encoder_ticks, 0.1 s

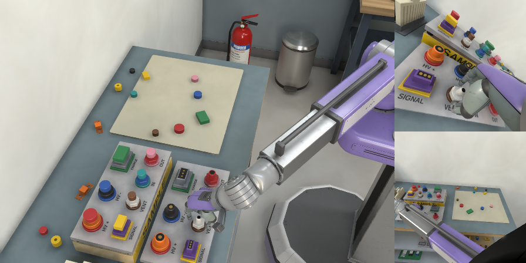R joints -64 87 198 -36 -77 78, 457 610 52, 0 0 -100, 99 -15 0, 22, tips 14 19 122, 16 76 123, 7 34 79, -8 30 71, -18 31 63. Torso joints 696. Base. Camera 230 1204 1086, 25 -64 -72, -93 -38 1
1319,3033,198,1639,1174,2938,22,14,19,122,16,76,123,7,34,79,-8,30,71,-18,31,63,696,0,0,2048

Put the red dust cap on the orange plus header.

1319,3034,197,1640,1173,2936,21,15,19,122,15,75,123,6,36,85,-8,31,74,-17,31,65,696,0,0,2048
